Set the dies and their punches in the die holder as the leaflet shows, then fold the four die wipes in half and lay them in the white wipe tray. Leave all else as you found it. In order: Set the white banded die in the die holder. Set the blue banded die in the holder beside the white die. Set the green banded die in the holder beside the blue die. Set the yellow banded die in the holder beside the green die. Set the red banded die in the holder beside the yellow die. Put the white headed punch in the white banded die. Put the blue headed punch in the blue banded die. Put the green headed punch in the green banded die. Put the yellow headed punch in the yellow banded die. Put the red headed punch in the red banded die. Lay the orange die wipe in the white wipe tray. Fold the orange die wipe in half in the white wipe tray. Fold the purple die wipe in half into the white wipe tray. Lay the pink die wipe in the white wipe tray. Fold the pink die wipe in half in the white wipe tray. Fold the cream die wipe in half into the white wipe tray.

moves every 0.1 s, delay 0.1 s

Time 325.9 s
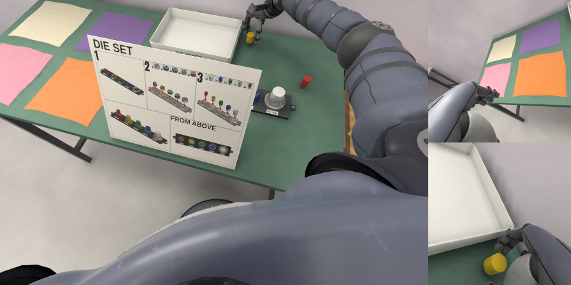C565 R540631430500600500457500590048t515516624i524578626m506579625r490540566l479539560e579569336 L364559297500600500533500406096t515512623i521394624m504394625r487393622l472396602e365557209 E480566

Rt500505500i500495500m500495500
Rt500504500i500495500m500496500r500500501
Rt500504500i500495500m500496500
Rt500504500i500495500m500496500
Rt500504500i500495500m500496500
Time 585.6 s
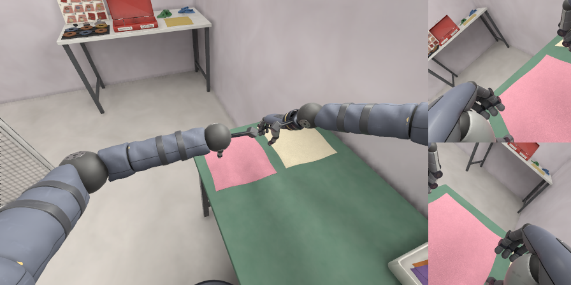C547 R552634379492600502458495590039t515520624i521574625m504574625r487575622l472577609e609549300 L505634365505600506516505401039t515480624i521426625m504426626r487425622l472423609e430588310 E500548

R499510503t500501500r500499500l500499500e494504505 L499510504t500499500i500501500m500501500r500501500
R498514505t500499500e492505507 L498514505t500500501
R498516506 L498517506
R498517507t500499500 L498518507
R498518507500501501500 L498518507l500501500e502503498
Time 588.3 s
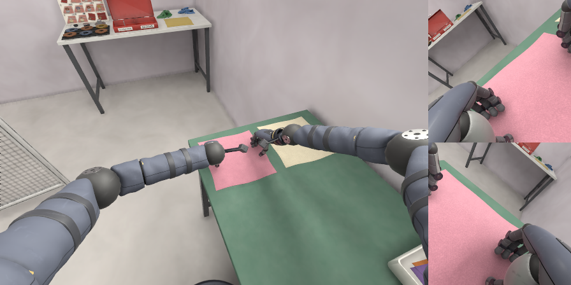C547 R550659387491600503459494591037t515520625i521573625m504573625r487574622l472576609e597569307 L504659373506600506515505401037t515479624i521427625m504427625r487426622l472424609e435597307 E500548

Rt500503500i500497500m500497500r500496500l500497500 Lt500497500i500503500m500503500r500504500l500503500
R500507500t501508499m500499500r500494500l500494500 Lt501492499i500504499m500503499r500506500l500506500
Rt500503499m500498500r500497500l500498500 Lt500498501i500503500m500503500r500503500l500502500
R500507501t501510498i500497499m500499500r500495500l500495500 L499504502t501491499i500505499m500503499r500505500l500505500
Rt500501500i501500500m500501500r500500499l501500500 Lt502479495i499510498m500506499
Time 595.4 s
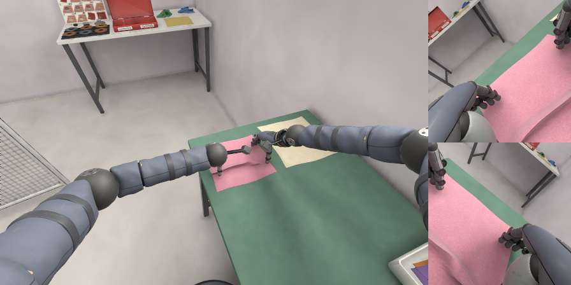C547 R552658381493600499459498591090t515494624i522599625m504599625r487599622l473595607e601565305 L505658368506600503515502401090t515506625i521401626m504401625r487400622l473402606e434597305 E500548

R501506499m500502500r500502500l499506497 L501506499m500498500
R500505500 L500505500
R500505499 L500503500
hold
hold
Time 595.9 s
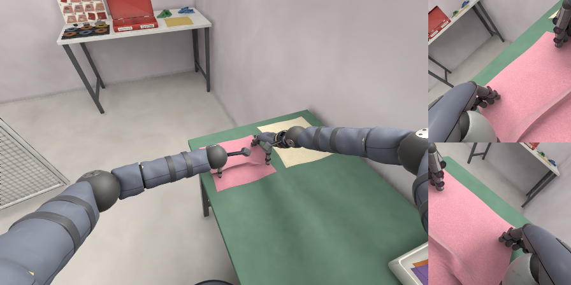C547 R552659381493600499459498591093t515492624i522601625m504601625r487601622l473598606e601566305 L505660367506600503515502401093t515507625i521399626m504399625r487399622l473402606e435598305 E500548

L500501500
Lt500501500
L500502500
R501505499 L500503500
L500504500
R501506499 L500505500
hold
Rt501500500 Lm500499500
hold
R501507499 L500505500
Rt501502500i499498500m500499500r500495500l500498501 Lt500497501i500501500m500501500r500505500l499501501
Rt500509502i499494501m500497500r500494500 Lt500485503i500507502m500505501
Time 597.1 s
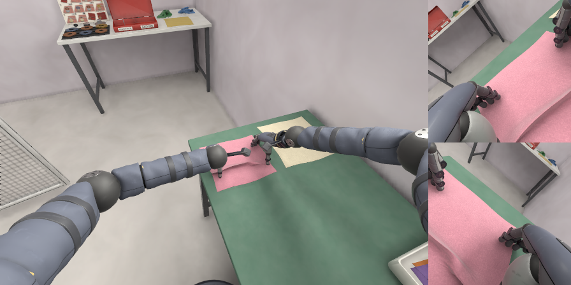C547 R552660382494600499459498591093t515492624i522601625m504601625r487601622l473598605e601566306 L505660368506600503515502401093t515507624i521399626m504399625r487399622l473402606e435598305 E500548

Rt500504501i500498501m500499500r500495500 Lt501473503i499513503m500508501
Rt501511502i500495501m500497500r500496500l500499501 L500506500t501467502i499515502m500510500
R500507501t501520502i500491501m500495500 Lt502461500i499516501m500511500
Rt502534501i499484501m500491500 L499506503t503462498i500513500m500509500r500501500l500501500
Rt501501500i500504499m500499500r500501500l500501500 Lt503465496i500510499m500506500r500503500l501502501
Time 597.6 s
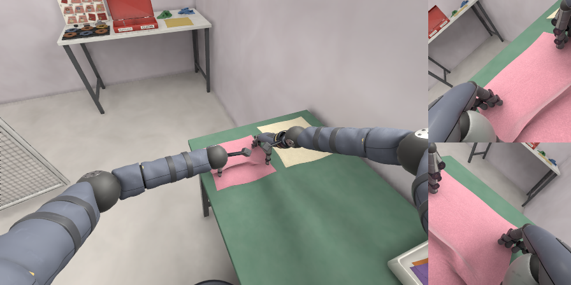C547 R552660382494600499459499591081t514498625i521591627m504596625r487594622l473595607e600566307 L506660367507600502514501401065t513493627i520417628m504409625r487404622l472403606e435598306 E500548

Rt501513501i500500499m500497500r500497500l500498501 L497507507t503475496i500503499m500503500r500504500l501503501
R499508505501499501500t501491498i501508498m500501500r500501500l500501500 L496506507t501513497i501489497m500498500r500505500l500504502
R499507503t501504501i500498500m500496500r500495500l500495502 Lt501526497i501483498m500493500r500499500l500499500
R500503502500501500500t501519501i500492501m500492500r500495500 L501502502499500500500t500530497
R501502500t502533499i500485500m500489499l500496502 Lt499528496l500498499
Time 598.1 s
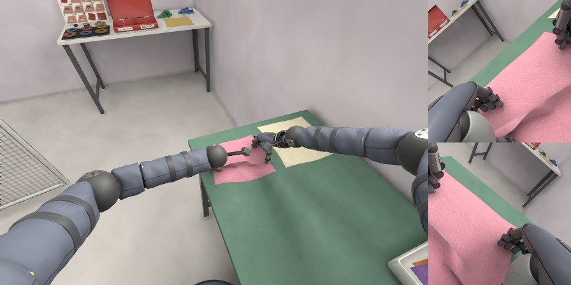C547 R552659381494600498458499591079t514498625i521591626m504592625r487591622l473592608e601566305 L505660368506600502515501401064t516489625i521411626m504409626r487407622l472406607e435598305 E500548

Ri500487500 Lt499513498m501497500
Rt502526496i500491499m500494499r500497500l500497500 Lt499497501i500499500
R500503502t502526491i500480496m501481498r500489500l500489500 L502501501t499491502
Rt498484499i500506499m500501501r500496500l499497500 L501502501t500493502i500498500m501498500r500499500l500496499
Rt498468501i500514500m500509501r500503500l500501500 L500503500
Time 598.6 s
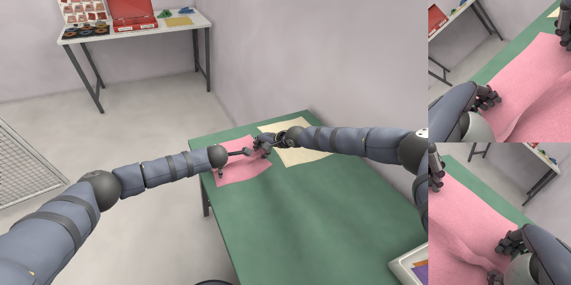C547 R552660381494600499459499591019t517537621i521567624m504574624r487582622l473583609e601566305 L506660367506600501514501401082t515503624i521406626m504406625r487405622l473407608e435598305 E500548

Rt497459501m500517501
Rt499478500m500515501l501502500 L501503500
Rt500490499m500506500l500501500 L501504501
R500503501t500504501i500498500m500500501r500495500l500498500 Lm501498501
R499504501t501518501i500492500m500495500r500493500l500496500 L500505500
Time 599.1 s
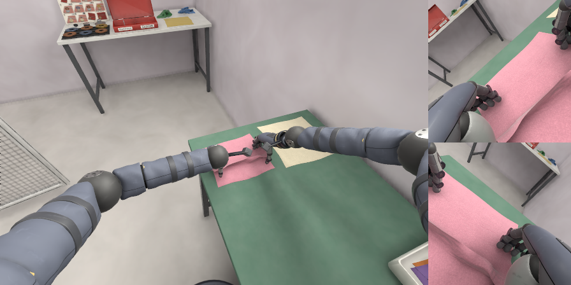C547 R552660381494600499459498591074t515498623i521586625m504588625r487587622l473587609e601566305 L506660367506600502515501401081t514501625i521405626m504405625r487405622l473404606e435598305 E500548

R499506501t502532499i500486499m500491499
Rt502536497i500484499m500490499l500498500
Rt502530497i500490499r500496500l500497500
Rt502520498m500494500r500493500l500493500
Rt501509498i500497499m500493500r500489500l500488500 L500506502t501503500
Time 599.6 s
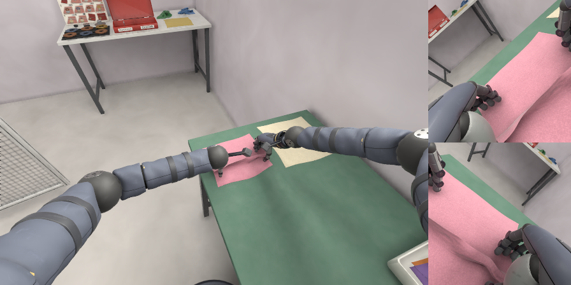C547 R552660382494600498459499591037t515521624i521569624m504578624r487579622l473581609e600567306 L506660367506600502515501401080t515500625i521405626m504404625r487405622l473404606e435599306 E500548

Rt500502500i500498500m500493501r500490500l500489500 Lt501503500
Rt500500501i500500501m500495501r500493500 Lt501503499
Rt500498501r500496500l500496500 L500505501
Rm500497500r500496500l500497500
R501507499i500499500m500497500l500497500 Lt500498500i500501500m501500500r500504500l500504502
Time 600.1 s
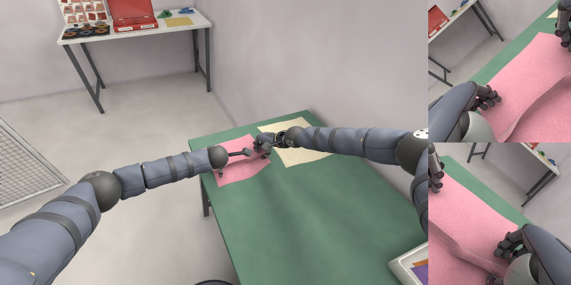C547 R552660382494600499459498591032t516524624i521568625m504572625r487567622l473569609e600567306 L506660367506600502515501401082t515503624i521405626m504405625r487405622l473404606e435598305 E500548

Rr500497500 Lt500485501i500507500m500504500r500506500l500505502
Rt500499500m500497500 Lt501475501i499512501m500507500l500505502
R501508498l500499500 L501504501m500508500r500504500l500503501
Rt500498500 Lt501477499i500508500m500509500r500503500l500503501
R501508499 L498505503t501484499r500504500l500504501
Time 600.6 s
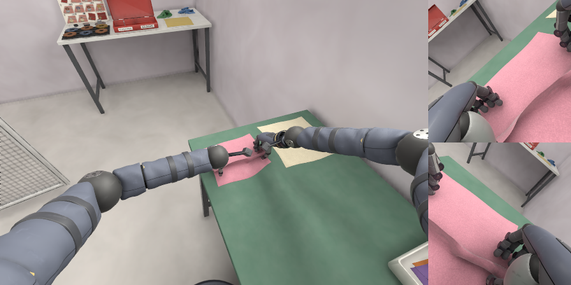C547 R552660382493600500459497591031t515523624i521567625m504572625r487564622l472566609e600567306 L507660367507600501514500401063t514492625i520416626m504410625r487411622l472409608e436598306 E500548

Lt501488499m500505500r500505500l500505501
Lt501492499i500503499m500508500r500509500l500509500
L498504502
Ri500501500 Lt500498499i500499499m500505500r500502500l500501500
Lt500507500i500494500m500499500r500495500l500494500
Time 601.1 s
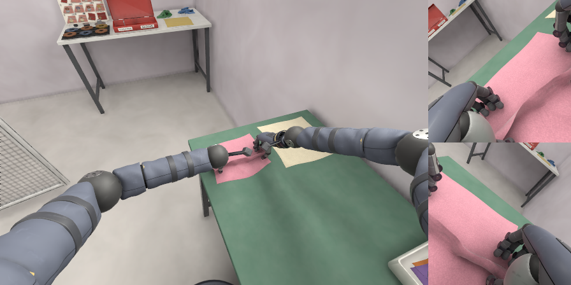C547 R552660382493600500459497591032t515522623i521567625m504571625r487564622l472566609e600567306 L507660367507600501514500401049t515482624i521421625m504416625r487421622l473420609e435598305 E500548

Lt500510500i500492500m500497500r500492500l500492500
Lt500511500
Lt499512500m500496501
Lt499512500
Lt499510500m500496501
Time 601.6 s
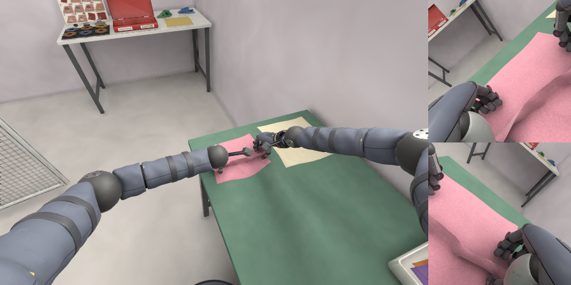C547 R552660382493600500459497591032t515522623i521568625m504571625r487564622l472566609e600567306 L507660367507600502514501401061t515490624i521413625m504416625r487413622l472411609e435598305 E500548

L499504501t500507500m500496501
Lm500495501
Lt500502500
Lt500501500
Lm499494501
Lt500499500
Lm499493501
Lt500499500
Ri500501500m500499500r500503500l500503500 Lt501498500
R501507498i500503500m500500501r500507500l500507500 L498503502t501498500i500502500m500498501r500504500l500503500
R501505498498499500500r500508500l500508500 L498501501500499500500t501491500i500505500m500502500r500507500l500507500
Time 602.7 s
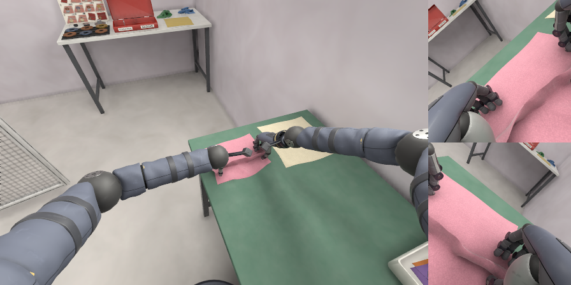C547 R552660382493600500459497591033t515523623i521569625m504571625r487565622l472567609e600567306 L507660367507600502514501401066t514495624i521413625m504414625r487413622l472411609e435598305 E500548

R501503498t500500501m500499500 L499500501t501481499i500511500m500505500
R501502497t499499501m501500500r500501500l500501500 L499498500t502468496i500517499m500510499r500505500l500504500
R501501497t500504500i500498500m500499500r500495500l500495500 Lt502470495i500516498m500511499r500505500l500504500
R501501498t500508499i500495500m500497500 L500498500501500500500t499508501i500496501m500501501r500501500l500501500
R501501499499500500500t500509498i500495499 Lt499522503i500487501m500494501r500495500l500495500
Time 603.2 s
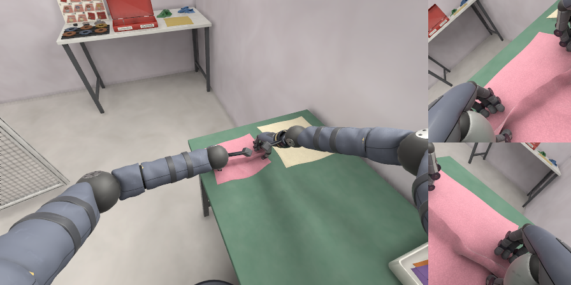C547 R552660381493600499458498591032t516524624i521570625m504573625r487569622l472571610e601566305 L506659366507600502515501401021t517465621i521432624m504424624r487422622l472420609e435598304 E500548

Rt500505499m500496499r500498500l500498500
Rt500501500i500499500r500497500l500497500
Rt500497501m500497500
R500500500t500497501i500501501
hold
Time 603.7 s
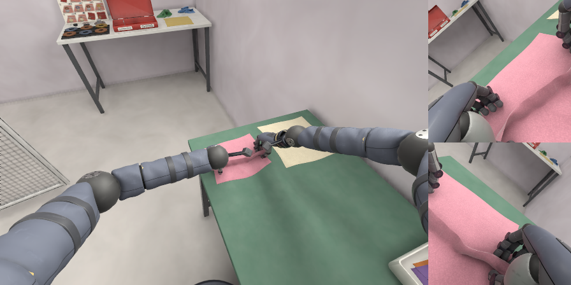C547 R552660381493600498458499591024t515529623i521566625m504570625r487564622l472566610e601566305 L506659366506600503515502401057t515489625i521417625m504417625r487416622l472414609e435598304 E500548

Rr500499500l500499500
Rt500494501i500504500m500501500r500508500l500508500
Rt500496501i500503500m500499500r500507500l500507500 Lt500497500i500501500r500504500l500504500
Ri500502500 Lt500490499i500505500m500502500
Lt500497500i500501500m500501500
Lt500489499i500506500m500504500
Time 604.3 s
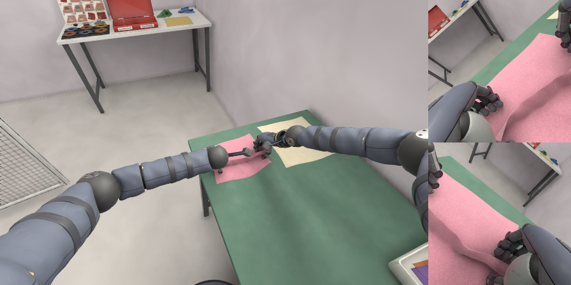C547 R552659381493600498458499591031t515524625i521570625m504570625r487570622l472572610e601566305 L506659366506600503515502401050t515484624i521420625m504418625r487419622l472418609e435598304 E500548

R500500500r500499500l500499500 Lt500501500i500501500m500501500r500502500l500501500
L500499499t500495500i500503500m500501500
R500499500t500501500i500499500m500497500 Lt500502500m500502500
L500499500t500498500i500502500m500501500r500505500l500506500
R500498500t500503499m500499499r500496500l501495500 L500499499t500489498i500507499m500504499r500506500
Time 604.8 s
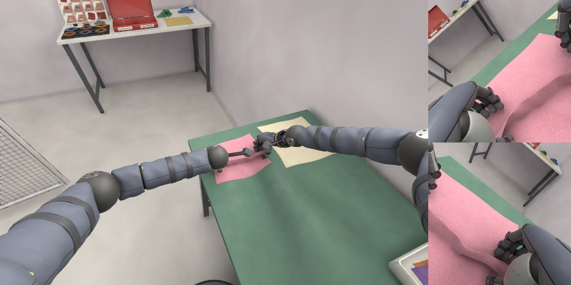C547 R552659381493600498458499591030t515524625i521569625m504569626r487570622l472572610e601566305 L506659366507600503515502401043t515480624i521423625m504421625r487422622l472419609e434598304 E500548

R500498500501500500500t500501500i500499500m500499500r500499500l501499500 Lt500499500i500504500m500505500r500505500l500504500
R500498500t500502500r500495500l500496500 L500499499t500498500i500504500r500505499l500504500
R499499499t500506499i500497500m500498500r500496500l500496500 Li500503500m500504500
R499498499t500501500i500499500m500499500r500500499l500500499 L500498499t500498501i500504500m500505500r500505500l500504500
R500498500i500499500l500502500 Li500504500m500505500l500504500
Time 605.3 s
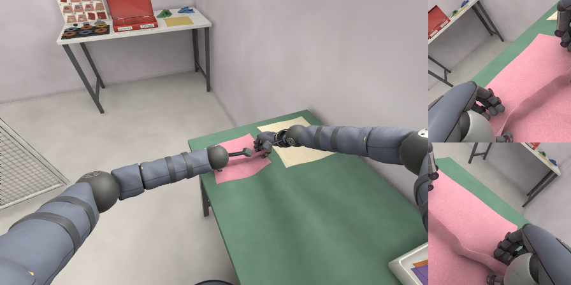C547 R552659381493600499458498591023t516529624i521567625m504567625r487564622l472566610e601565305 L506658365506600503515502401034t515476624i521429625m504426625r487429621l472427609e434598304 E500548

Rt499499500r500499500l500499500 L500499499t500497500i500504500m500505500r500504500l500505500
R500498500t500508498i500496499m500498499r500496500l500496500 L500499499t500496500i500504500m500505500r500503500l500505500
Rt500504500i500495500m500495500 L500498499t500495500i500504500m500505500r500505500l500505500
R500498499r500498500 L500498500i500504500m500505500l500504500
R500497499t500500501m500496500r500497500l500497500 L501498500t499496500i500504500m500505500r500505500l500505500
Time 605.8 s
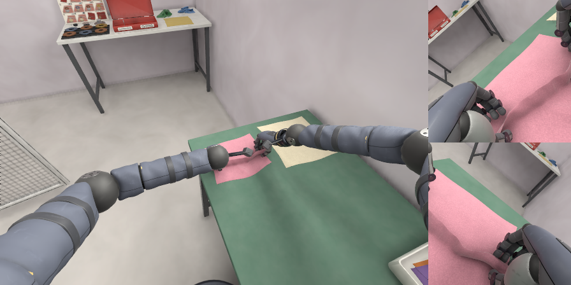C547 R552658381493600499458498591016t515533624i521563625m504564625r487562621l472564609e602565304 L506657365506600503515502401021t516471625i521435625m504434625r487436622l472434610e434598304 E500548

Rt500501500m500499500r500496500l500496500 L501498499t499496500i500504500m500505500r500504500
R500498500t502517494i500491497m500495498r500495500l500495500 Lt500498499i501500500m500501500r500504500l501504500
Rt503530487i499484494m500492497 Lt501487496i500506498m500503499r500504500l501504500
Rt504531485i499483493m501491496 Lt500498500i500501500m500501500r500502500l500502500
Ri499486494r500498500l500499500 Lt501489497i499506499m500504499r500503500l500503500
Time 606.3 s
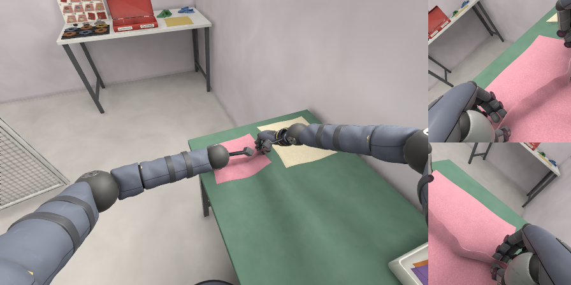C547 R552657381493600499458498591000t516543621i520557624m504557623r487557622l472559609e602564304 L507657365506600503515502401007t515462623i521441624m504439625r487442622l473440610e434598305 E500548

Rt503525487i500484494m501494498l500498500 Lt499502502i500501501m500503500r500501500l500501500
Rt503525486i500483493m500494498r500498500 Lt500502500i500500501m499500500r500502500l500502500
Ri500482493m500493497r500498500l500498500 Lt501489496i500505498m500503499r500502500l500502500
Rt503523488i499482493m500492497r500498500l500498500 Lt503474488i499514494m500507497r500503500l500503500
Rt502520490i499484494m500493498r500498500 Lt500504502i500500501m500500501r500499500l500499500
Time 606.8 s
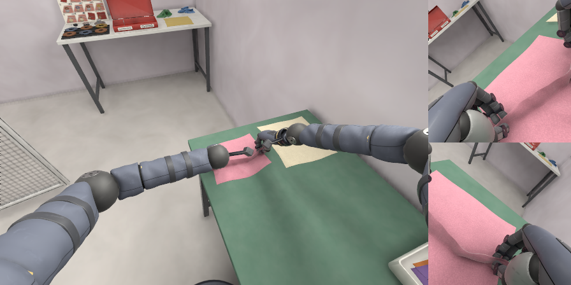C547 R552657381493600499458498591000t517546621i522558624m504556624r487555622l472557609e602564304 L507657365506600503515502401000t516458622i521444624m504442624r487445622l472443610e434598305 E500548

Rt502518491i498485494m500494498l500498500 L500499500t500499500i500502500m500501500r500502500l500501500
Rt501515493i498486495m500495498r500498500 Lt502488495i500509497m501504499l500502500
Rt501512495i499488496m500496498 Lt502481492i500512496m501506498r500504500l500504500
Rt502519491i499484494m500494497 Lt503476488i499515494m501508497
Rt504527485i499480491m500491496l500499500 Lt504469483i499519492m500509496
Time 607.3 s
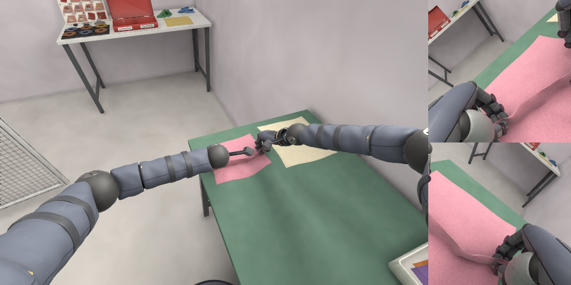C547 R552657381493600499458498591000t516545621i521558625m504555624r487552622l472554609e602564304 L507656365506600503515502401000t516458623i522444625m505444625r487448622l472446610e434598305 E500548

Rt504528484i499479491 Lt504468482i498519491m500509496
Rm501491496 Li500520491m500509496
Lt507468482r500501500l500501500
Rr500499500 Li499521490m501510495
Ri503478491 Lt506469482r500502500
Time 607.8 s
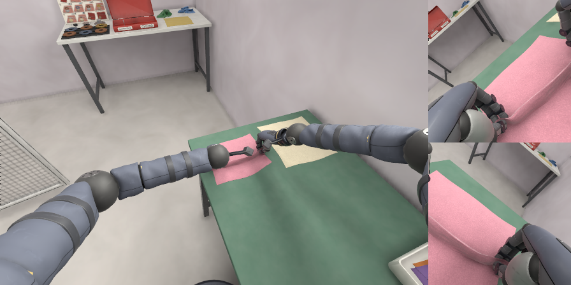C547 R552657381493600499458498591000t515546621i517558625m503555624r487552622l472554609e602564304 L507656365506600503515502401000t514456622i521444625m504445625r487449622l472447610e434598305 E500548

Rt505528484 Ll500501500
Rl501499500
Rt503528484i498478490m501491496r500499500
hold
R500498499l500499500 L500499500
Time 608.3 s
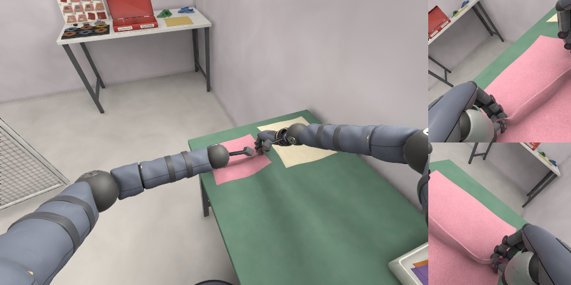C547 R552657381493600499458498591000t516547621i521558626m504554624r487551622l473553609e602564304 L507656365506600503515502401000t513456622i519444625m505445625r487451622l472448610e434598305 E500548

R500496499i500477490r500499500 L500497500
R500493500m501491496 L500493500
R500490500500499500500 L499490500500499500500
R500486500i501476490 L499486500
R500482500500499500500 L500483500500499500500
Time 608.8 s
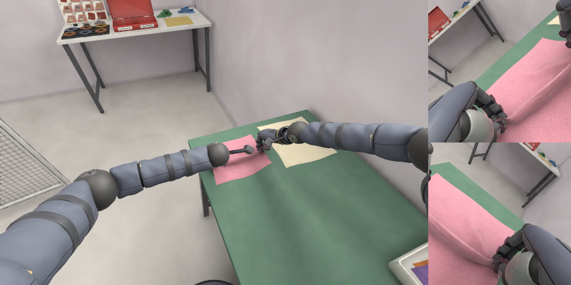C547 R552653381493600498458499591000t516547621i519558626m504554624r487550622l473552609e604562304 L506653365507600503516502401000t513456622i519444625m505445625r487451622l472448610e433597305 E500548

R500479500500499500500m501491496 L500480500500498500500
R499478499t504528483m501490495l500499500 L499478500
R500478500499498500500t504529483e505486498 L499478500500499500500e498490506
R500478499r500499500 L499478500500498500500e499489507
R499478499 L500477500
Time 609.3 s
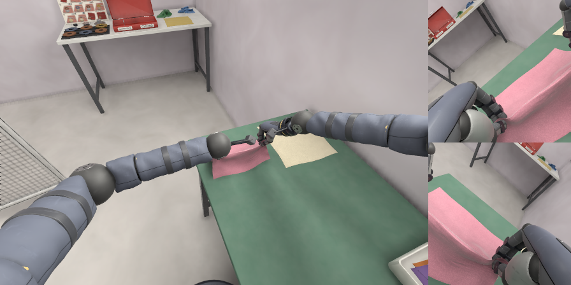C547 R552642381493600498455499590000t516546621i520558626m505554625r487550622l472551609e607555302 L506642365507600503518502402000t513456622i519444625m505445625r487451622l472448610e432592308 E500548

R499478499i500476489 L500478500499500500500
R500477499 L499477501
R499477499500501500500 L498478500500501500500
R499478498500502500500m500490495 L499478500500502500500
R498478497 L498478501500502500500
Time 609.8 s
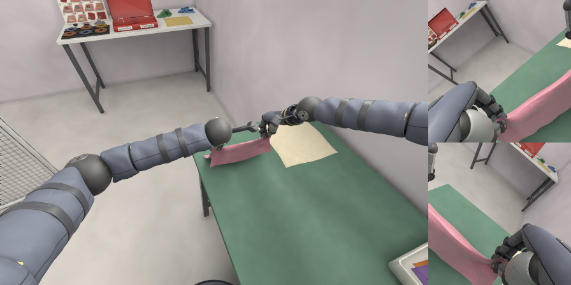C547 R551629380493600498456499590000t517547622i521558626m505554625r487549622l472551609e609549300 L506629365507600503518501402000t513456622i519444625m505445625r487451622l472448610e431588310 E500548

R498478497500502500500e503486497 L497478502500503500500
R497479495500504500500e502483497 L495478502500504500500
R495479493500506500500 L493480502500505500500
R494480492500508500500 L492480503500507500500e488487503
R493480491500508500500 L491480504500509500500
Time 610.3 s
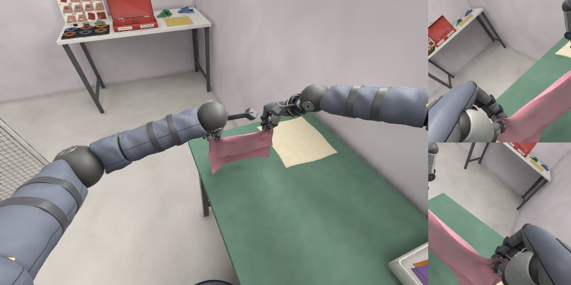C547 R550617377493600499464499593000t517547622i521558626m504554625r487549622l472551609e611541298 L503618366507600502510501401000t513456622i519444625m505445625r487451622l472448610e426582312 E500548

R493482490499508500500 L491481504500509500500
R494483490499508500500 L491483503500508500500
R494484491500507500500 L492484503500507500500
R495486493500506500500 L493486503500506500500
R496489495500505500500 L495489502500505500500
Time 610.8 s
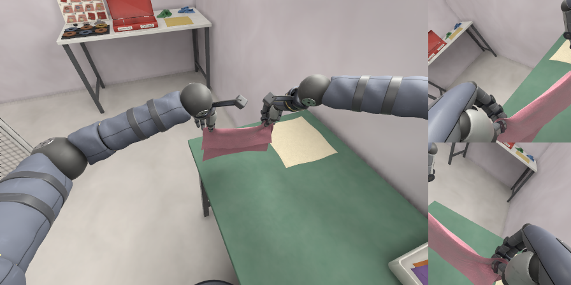C547 R546608373493600500478499597000t517547622i521558626m504554625r487549622l472551609e612536296 L499608368507600501495502400000t513456622i519444625m505445625r487451622l472448610e420577312 E500548

R497493497500503500500 L497493501500503500500
R498496498 L498496501
L499498501500501500500
R500500499
R500500499500501500500
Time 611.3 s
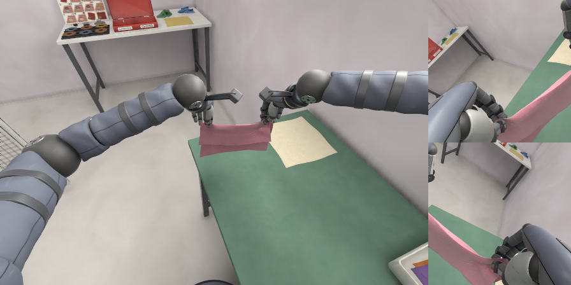C547 R545605371493600500482499598000t517547622i521558626m504554625r487549622l472551609e612535296 L497605369507600501490502400000t513456622i519444625m505445625r487451622l472448610e419576312 E500548

Lm500511495
hold
hold
hold
hold
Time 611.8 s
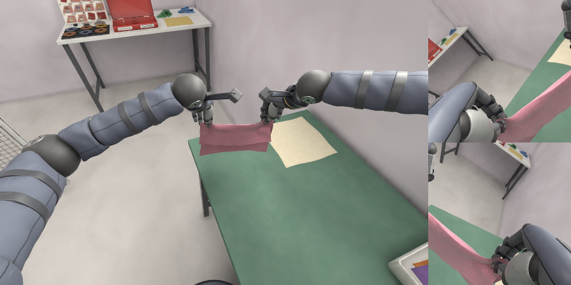C547 R545605371493600500482499598000t517547622i521558626m504554625r487549622l472551609e612535296 L497605369507600501490502400000t513456622i519444625m504444625r487451622l472448610e419576312 E500548

Lt507469482
hold
hold
hold
hold
